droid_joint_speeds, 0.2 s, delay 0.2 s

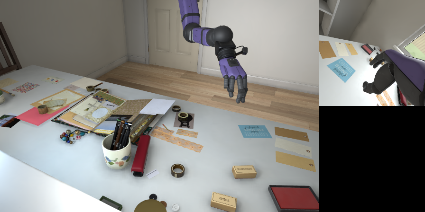R joints -40 29 78 8 -57 -3, 538 437 129, 19 13 -97, 80 56 23, 54, tips 15 14 122, 23 83 123, 7 82 123, -8 32 78, -18 32 70. Torso joints 326. Base. Camera 1269 508 511, -76 -39 -52, -45 89 -1

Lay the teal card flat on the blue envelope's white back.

[-0.19, 0.60, -0.99, 0.14, -0.14, 0.07, 0.40, 0.000, 0.000, 0.000, 0.000, 0.000, 0.000, 0.000, 0.000, 0.000, 0.000, 0.000, 0.000, 0.000, 0.000, 0.000, 0.000, 0.000, 0.000, 0.00]
